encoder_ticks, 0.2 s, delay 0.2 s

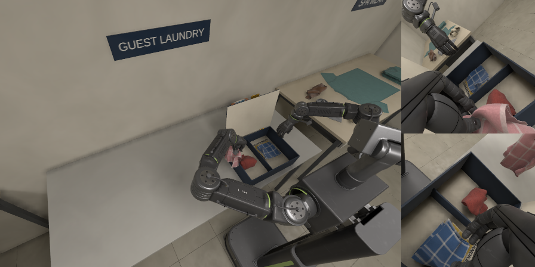R joints 110 62 -120 111 108 -64 -49, 439 -258 237, 0 -34 -94, 0 94 -34, 34, tips 13 16 105, 18 62 106, 4 62 105, -10 63 102, -23 65 92. L joints 105 53 -111 111 125 -48 -48, 449 111 284, 0 -5 -100, -1 100 -5, 0, tips 12 -30 104, 18 -44 106, 4 -41 106, -10 -39 103, -23 -39 92. Torso joints 803. Base. Camera 54 603 1116, 55 -33 -77, -46 -89 5
3305,2754,681,3308,3278,1321,1488,34,13,16,105,18,62,106,4,62,105,-10,63,102,-23,65,92,3247,2651,788,3308,3469,1504,1502,0,12,-30,104,18,-44,106,4,-41,106,-10,-39,103,-23,-39,92,803,0,0,2048

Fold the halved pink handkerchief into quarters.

3305,2754,681,3309,3278,1321,1488,34,12,15,105,19,63,105,4,62,105,-10,63,102,-23,64,92,3247,2651,788,3308,3469,1504,1502,0,14,-42,100,17,-37,103,4,-38,104,-10,-39,102,-23,-39,92,803,7,122,2047
